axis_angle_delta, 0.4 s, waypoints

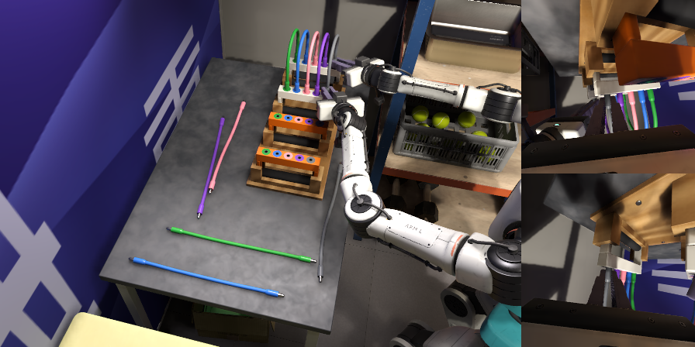R 856 -173 144, 92 -15 -36, 16 99 0, 13. L 772 -50 144, 80 -49 -34, 53 85 0, 12. Base. Camera 21 839 1120, 49 -41 -77, -64 -77 0

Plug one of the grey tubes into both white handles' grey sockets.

right position: 0.0 0.1 0.0; rotation: 0.22 0.96 0.16 0.6; gripper: 2.8
left position: 0.0 0.0 0.1; rotation: 0.03 -0.62 -0.79 0.1; gripper: 2.3
base: 0.0 0.0 0.0
